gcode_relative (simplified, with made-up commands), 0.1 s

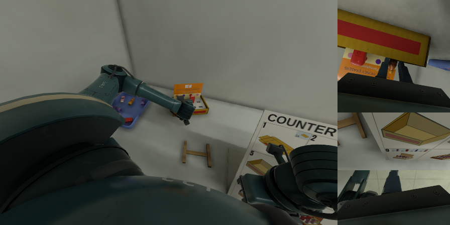R 269 -68 91, -1 0 -100, 54 -84 0, 0. L 512 364 54, 60 65 -47, -74 67 -3, 25. Base. Head 42 44. Camera 91 55 462, 54 48 -69, 67 -74 0

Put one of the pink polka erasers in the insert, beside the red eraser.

T1 G91 G1 X0.0 Y0.0 Z0.0 A0.0 B0.0 C0.0 S0.3
T2 G91 G1 X-11.0 Y-0.2 Z9.1 A-0.8 B2.4 C-0.5 S25.5
